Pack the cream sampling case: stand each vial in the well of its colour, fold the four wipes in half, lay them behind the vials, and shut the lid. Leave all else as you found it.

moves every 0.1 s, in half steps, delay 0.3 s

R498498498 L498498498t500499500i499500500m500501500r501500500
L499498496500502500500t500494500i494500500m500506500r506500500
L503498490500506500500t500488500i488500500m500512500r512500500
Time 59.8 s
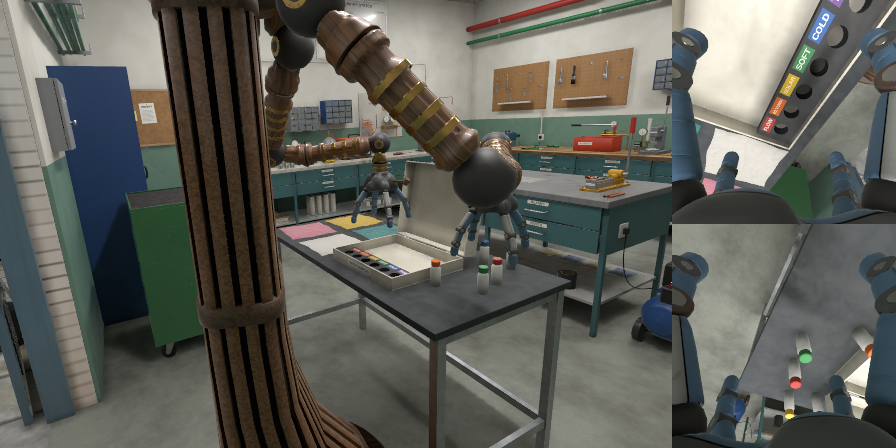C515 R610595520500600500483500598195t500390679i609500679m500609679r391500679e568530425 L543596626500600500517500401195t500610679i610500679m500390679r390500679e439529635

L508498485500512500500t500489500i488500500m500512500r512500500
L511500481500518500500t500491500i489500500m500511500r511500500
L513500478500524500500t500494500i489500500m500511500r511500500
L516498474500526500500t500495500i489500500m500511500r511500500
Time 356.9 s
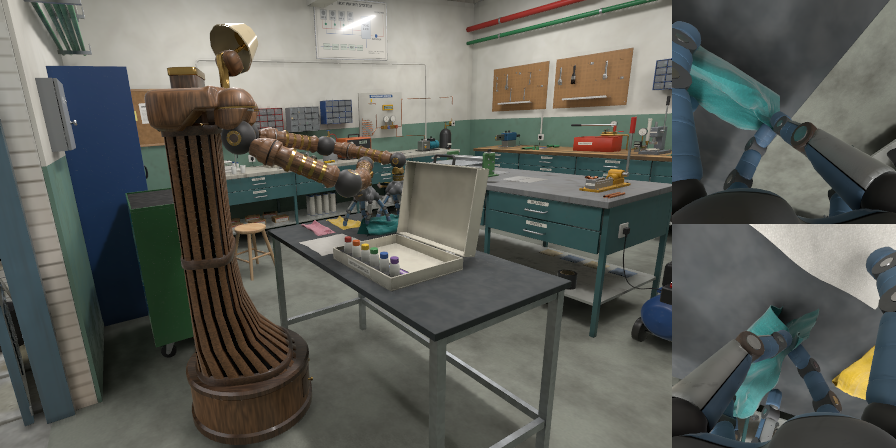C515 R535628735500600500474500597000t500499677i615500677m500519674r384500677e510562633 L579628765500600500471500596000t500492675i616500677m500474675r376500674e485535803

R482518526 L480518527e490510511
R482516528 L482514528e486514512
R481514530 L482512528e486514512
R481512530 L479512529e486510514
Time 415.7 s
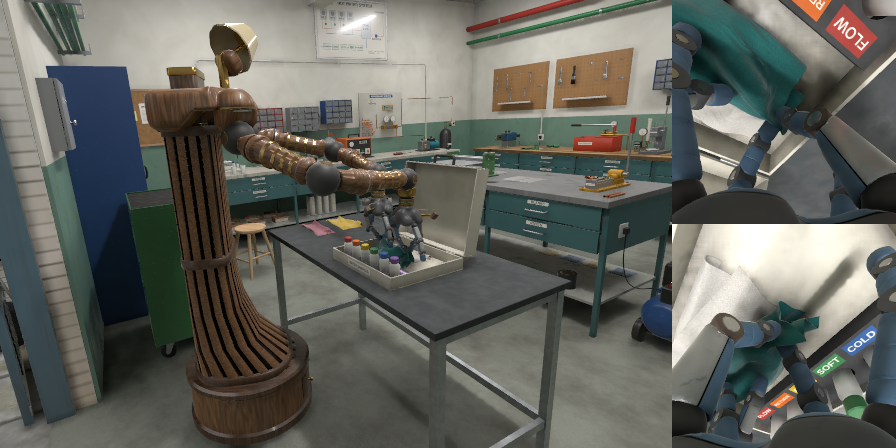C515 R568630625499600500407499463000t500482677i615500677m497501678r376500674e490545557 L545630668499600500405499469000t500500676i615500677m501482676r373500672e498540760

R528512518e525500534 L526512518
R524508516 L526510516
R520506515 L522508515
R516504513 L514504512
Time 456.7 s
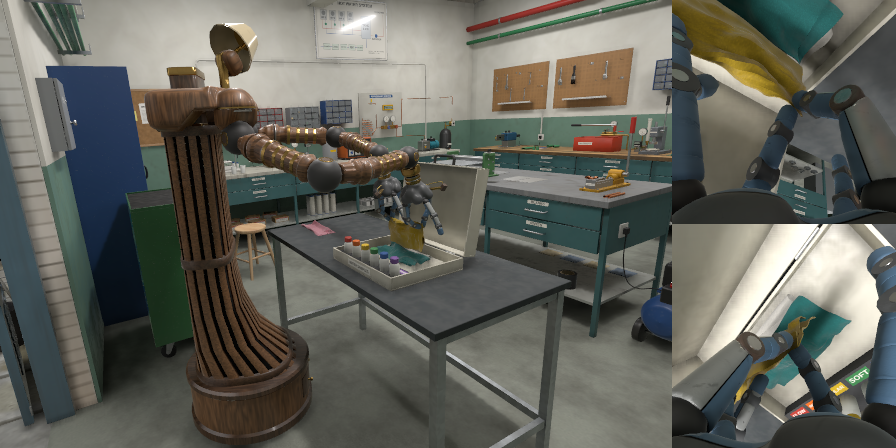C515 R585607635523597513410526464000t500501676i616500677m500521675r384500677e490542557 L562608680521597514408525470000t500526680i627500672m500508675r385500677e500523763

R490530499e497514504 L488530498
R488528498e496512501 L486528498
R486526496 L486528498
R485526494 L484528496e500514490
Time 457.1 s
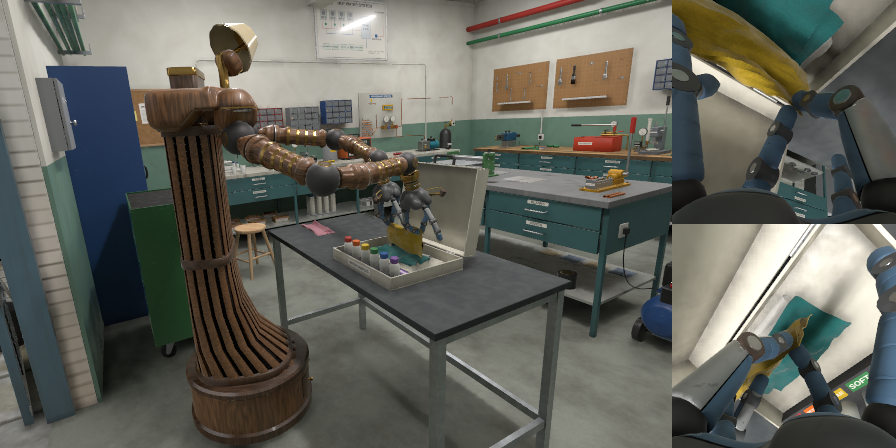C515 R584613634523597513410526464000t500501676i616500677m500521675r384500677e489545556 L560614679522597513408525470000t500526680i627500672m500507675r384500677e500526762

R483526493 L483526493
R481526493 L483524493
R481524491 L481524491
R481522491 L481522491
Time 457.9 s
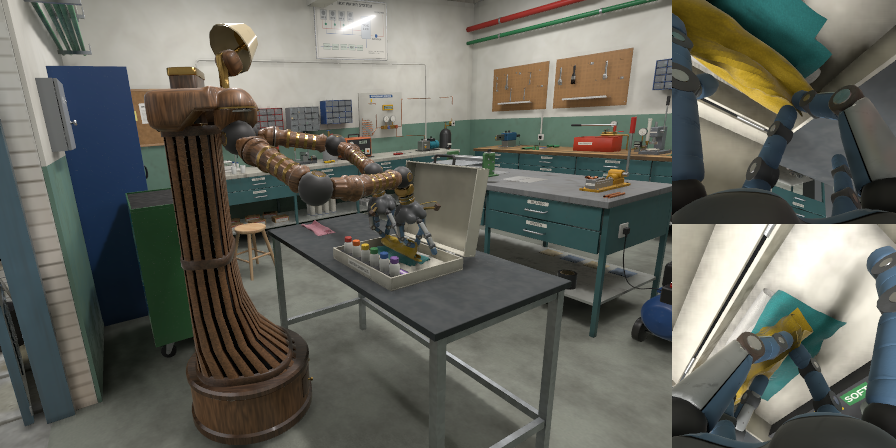C515 R578626631523596513410526464000t500501676i616500677m500521675r384500677e483552553 L554626676522597513408525470000t500526680i627500672m500507675r384500677e499533760

R475516488 L473518488
R473516488 L475514488
R475512488 L475512490
R479508491 L477510491
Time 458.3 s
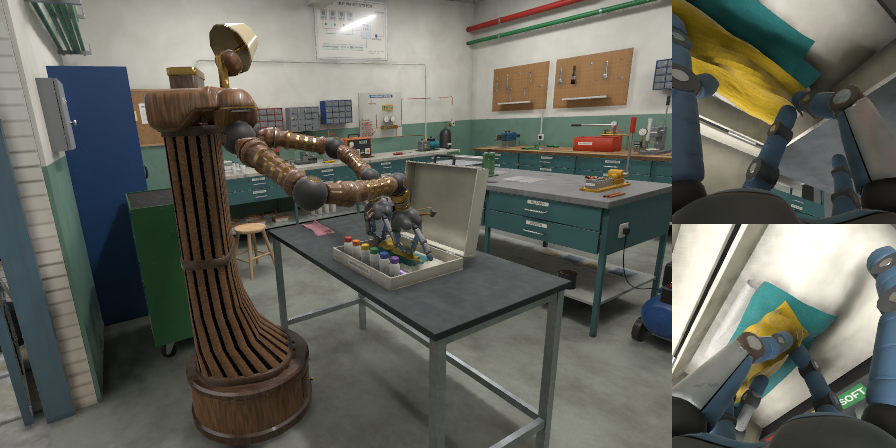C515 R573631629523596513410526464000t500501676i616500677m500521675r384500677e478555551 L550632674522597513408525470000t500526680i627500672m500507675r384500677e499536759

R483506493 L483508493
R487504494 L488504496
hold
hold
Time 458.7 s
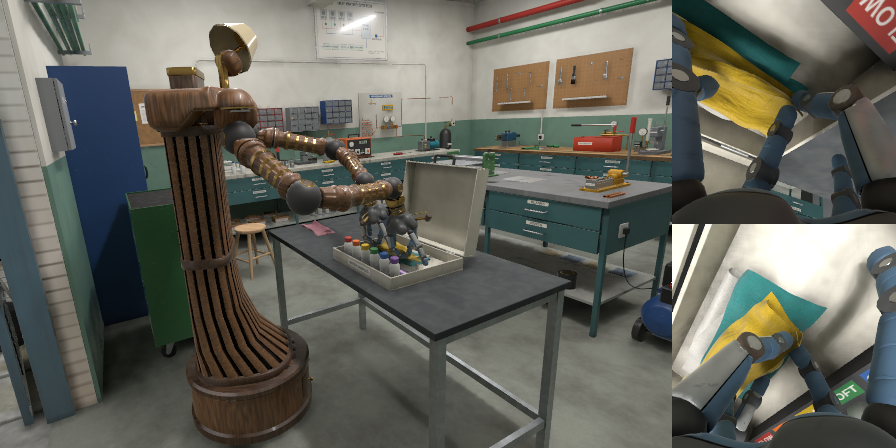C515 R569634626523596513410526464000t500501676i616500677m500521675r384500677e474557548 L545635671522597513408525470000t500526680i627500672m500507675r384500677e499538757

hold
R498498502
hold
R497498506 L497498504
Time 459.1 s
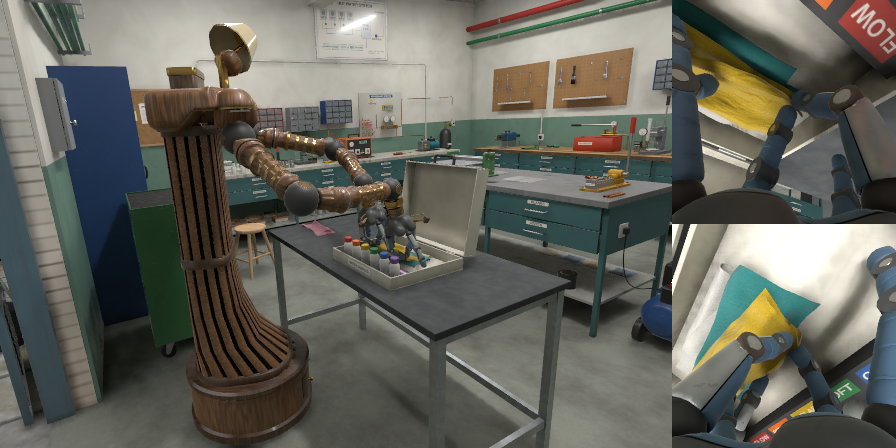C515 R567635625523596513410526464000t500501676i616500677m500521675r384500677e473558547 L544635670522597513408525470000t500526680i627500672m500507675r384500677e499538757

hold
hold
hold
hold
R496496501t500512491i502500499m500481489r498500499 L494498501t500488494i504500497m500503498r498500499
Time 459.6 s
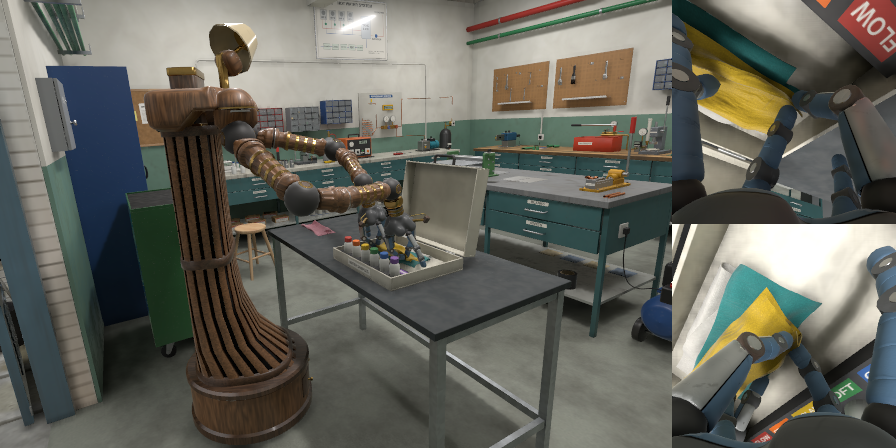C515 R567635626523596513410526464000t500501676i616500677m500521675r384500677e473558548 L544635671522597513408525470000t500526680i627500672m500507675r384500677e499538757

R494496499t500496498i513500493m500492495r487500493 L492496501t500494496i505500496m500489504r487500493
R492498499t500476504i523500487m500505502r477500486 L490494499t500502498i512500491m500472505r481500489
R490498497t500471503i528500482m500512504 L490494499498500498500t500505499i520500484m500462504r475500484
R490496497t500477503i519500487m500514506r484500489 L488494498t500508501i520500484m500465500r481500486
R490496497t500486500i510500492m500509503r489500491 L488496498m500477500r488500490
R490498497t500494500 L488496498m500490500
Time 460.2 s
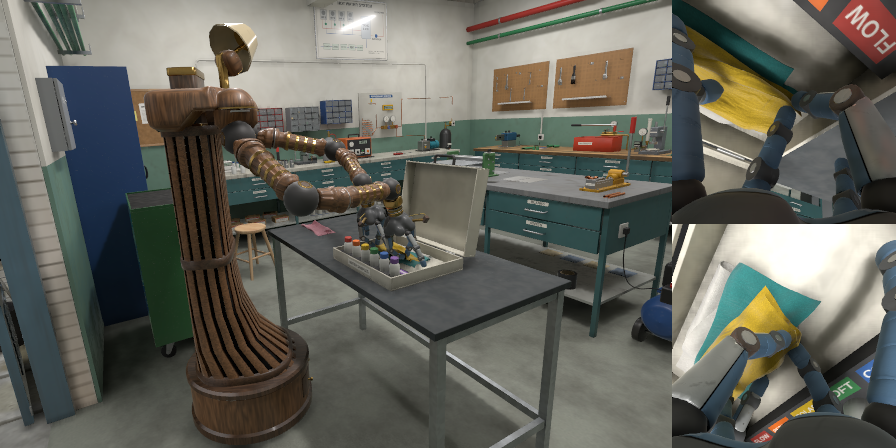C515 R566635625523596513410526464004t500495676i627500671m500518674r373500672e472558547 L542635670522597513408525470003t500524678i628500672m500501679r374500672e499538757

R490498497 L488496498r497500497
R490496499r496500496 L488496496r497500497
R492496499 L488496496r497500497
R492498499 L490496499r497500497e501496494
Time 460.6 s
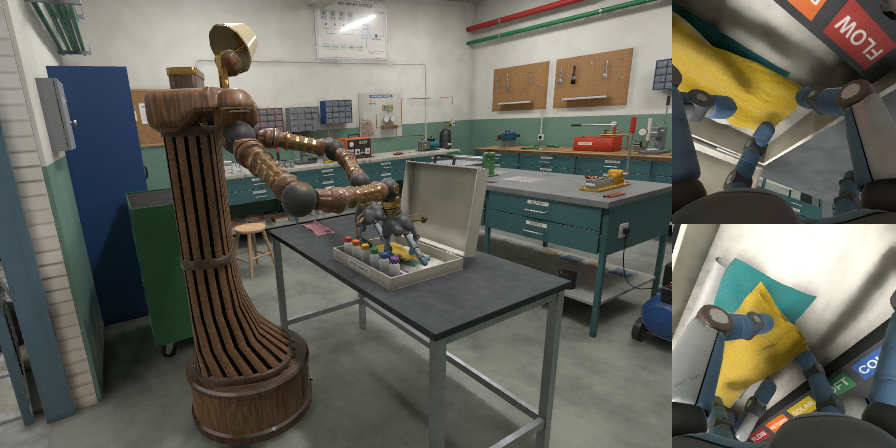C515 R565635624523596513410526464042t500469678i645500658m500531679r357500660e471558546 L540634669523597513408526470043t500532679i644500659m500469679r359500662e498539758

R492496499 L492496499r494500494e501496494
R496490499 L494492499e501496496
R498484500 L496484501e503492496
R500472502 L500472502
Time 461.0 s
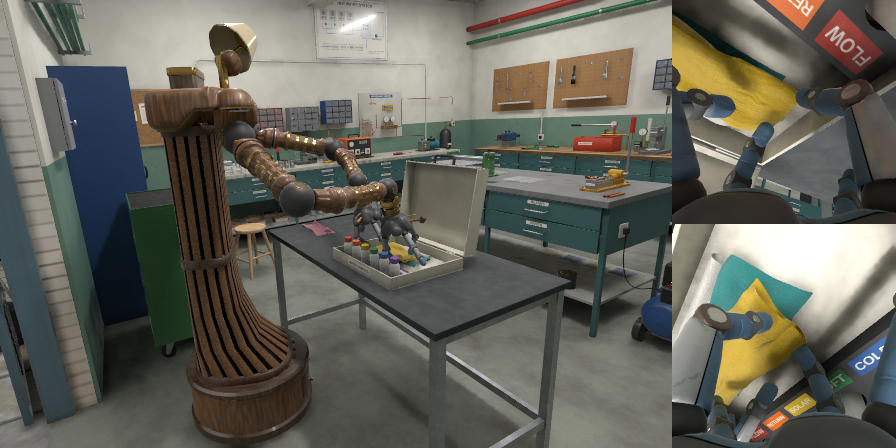C515 R563635624523596513410526464044t500468679i646500658m500532679r358500661e469558545 L538634669523597513408525470044t500532679i645500659m500468679r361500664e499538758

R499462504 L500464502
R499456504 L499456504
R501454504500500502500 L501452504
R503452507497500504500 L503452507497500504500e503478509
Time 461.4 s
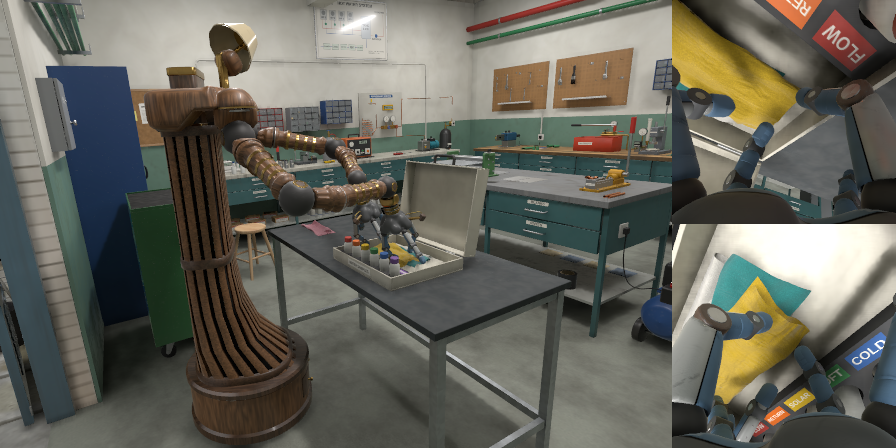C515 R563631623523596513410526464044t500468679i646500658m500532679r357500661e469556544 L538631668523597513408526470044t500532679i645500659m500468679r360500663e499536758

R505452509495500505500 L505454507497500506500e502476510
R504456511495500507500e536462514 L505458509497500508500e504480511
R505460509497500508500 L505462509497500508500
R503470509497500508500 L505470509497500506500
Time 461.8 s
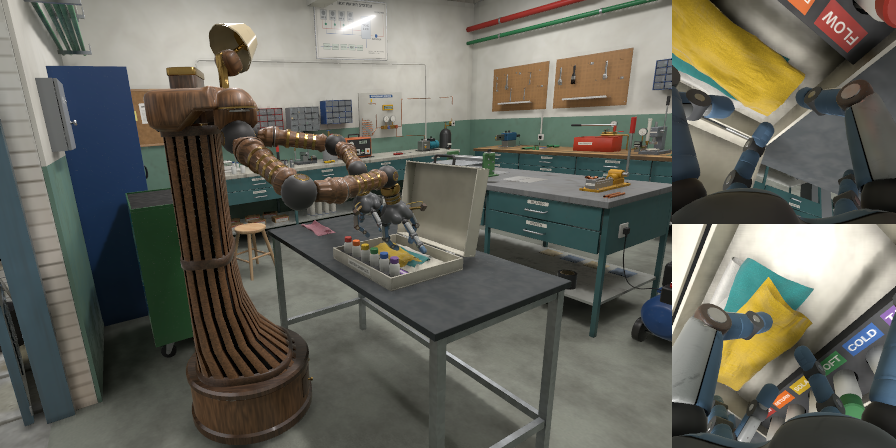C515 R564622624522597512410525464044t500468679i646500658m500532679r357500661e472551544 L539621669522597512408524470044t500532679i645500659m500468679r360500663e500531760

R501480504497500506500 L501480506497500506500
R501488504
L498496502
hold
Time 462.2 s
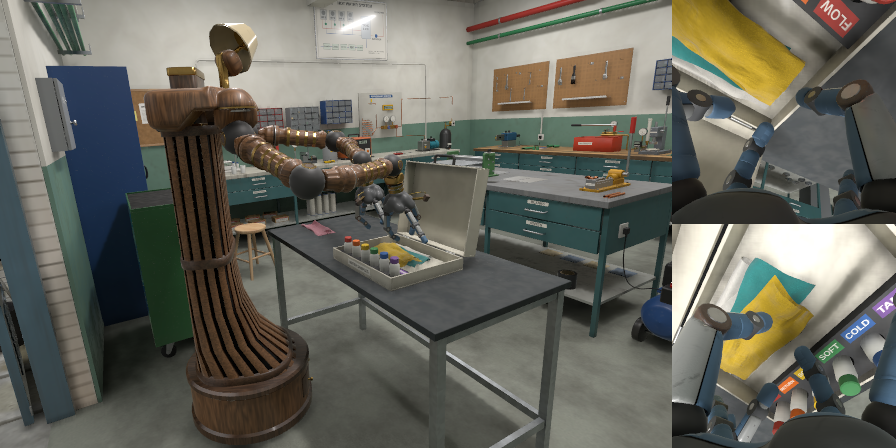C515 R565613626516598509409518464044t500468679i646500658m500532679r357500661e479543546 L540613671516598509407518470044t500532679i645500659m500468679r360500663e500527763

hold
R490496513498500502500 L490496515
R479492529 L481492530498500502500
R470486550497500504500 L470488550497500504500e490496553
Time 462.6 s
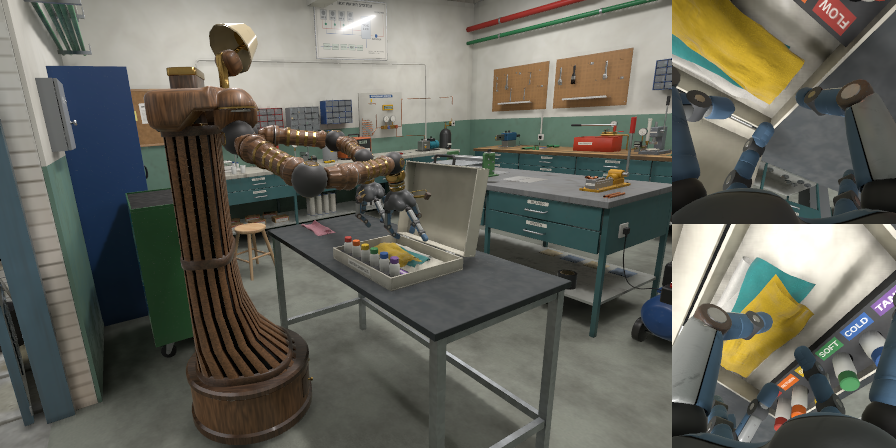C515 R565612626515598509409518463044t500468679i646500658m500532679r357500661e480543546 L540612671515598509406517469044t500532679i645500659m500468679r360500663e500527764

R462484565497500506500 L460484565497500506500e486492567
R452484576495500507500 L454484578495500507500e477498584
R447484583495498507500 L447486583495500507500e470504591
R446488587497498506500 L445490587497500508500e467502586
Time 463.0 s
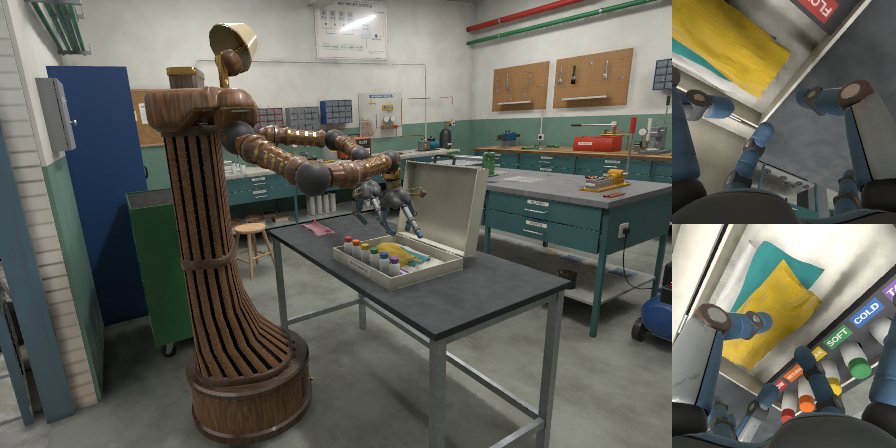C515 R561611633513599507408515463044t500468679i646500657m500532679r357500661e482542549 L536610678514599507406515469044t500532679i645500659m500468679r360500663e499527771

R445494587497500506500 L445494587499500508500e463502583
R443498584497500508500 L445498587499500508500e457504587
R443500584497500508500 L443502586497500508500e451506586
R441504584 L441504586497500506500e445506585
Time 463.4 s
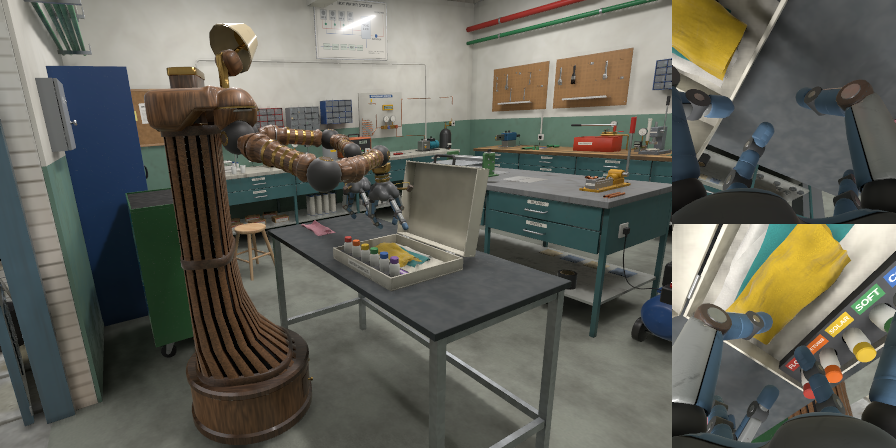C515 R550608651509600504408510462044t500468679i646500657m500532679r357500661e490541557 L524608696509599504405510469044t500532679i645500659m500468679r360500663e492526791

R441504584499500504500 L441504586499500506500e444502579
R439504582497500506500 L441506584499500506500e440502574
R439506582497500506500 L441508584499500506500e432506577
R439508582499502504500 L441508584499500506500e426504576
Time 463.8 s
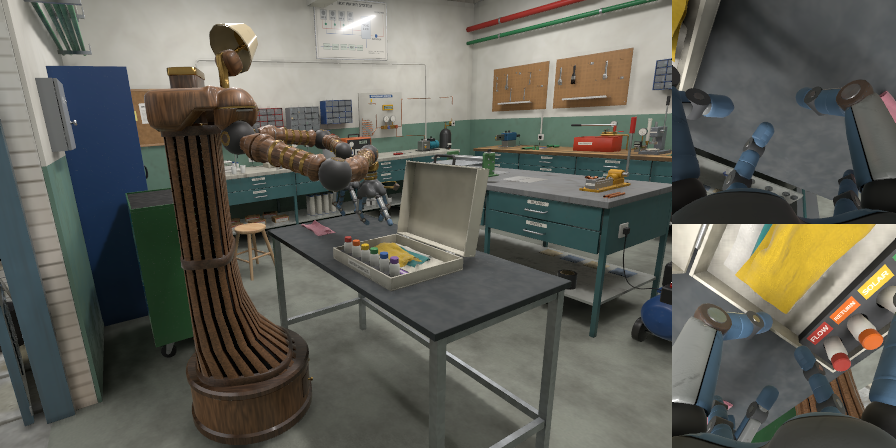C515 R536609672504600502407505463044t500468679i646500657m500532679r357500661e501544572 L511608718505600501405505469044t500532679i645500659m500468679r360500663e478527816

R437508580499502504500 L439508582499502506500e425500568
R438508578 L439510580e421496565
R438510578500500502500 L439510580e416494562
R436512577 L437510580e410492559
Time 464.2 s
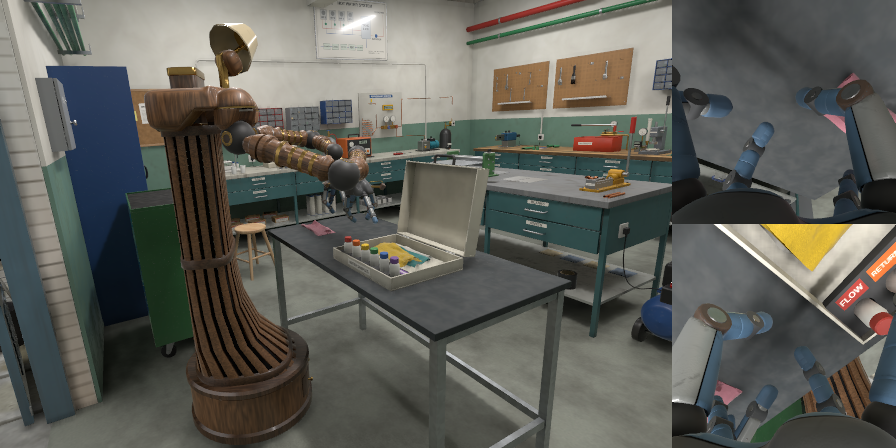C515 R524611688501600500407502464044t500468679i646500657m500532679r357500661e506546583 L499610734502600500405502470044t500532679i645500659m500468679r360500663e466527829

R434512575500502500500 L438512578502502502500e407494555
R434514573 L436516575e401494552
R433516571502502500500 L436518575500502500500e396486545
R431520569502502500500 L434520573500502500500
